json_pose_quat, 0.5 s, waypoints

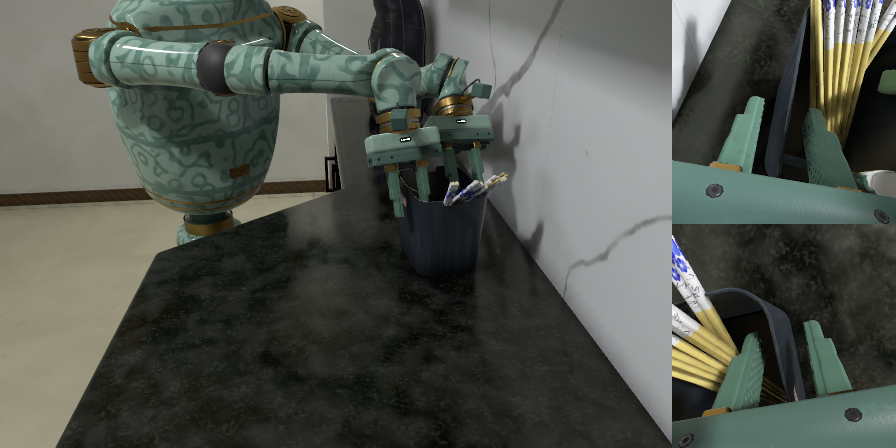R 713 -94 112, 33 -17 -93, -60 -79 -7, 32. L 736 31 121, 51 -44 -74, -60 -80 6, 32. Camera 1235 -819 479, -63 66 -40, 73 68 -3
{"right": {"position": [0.713, -0.094, 0.112], "rotation": [0.029, 0.928, -0.319, 0.188], "gripper": 0.032}, "left": {"position": [0.736, 0.031, 0.121], "rotation": [0.142, 0.887, -0.287, 0.333], "gripper": 0.032}}

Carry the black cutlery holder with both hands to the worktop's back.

{"right": {"position": [0.712, -0.095, 0.125], "rotation": [0.030, 0.928, -0.319, 0.190]}, "left": {"position": [0.735, 0.031, 0.131], "rotation": [0.143, 0.887, -0.287, 0.331]}}
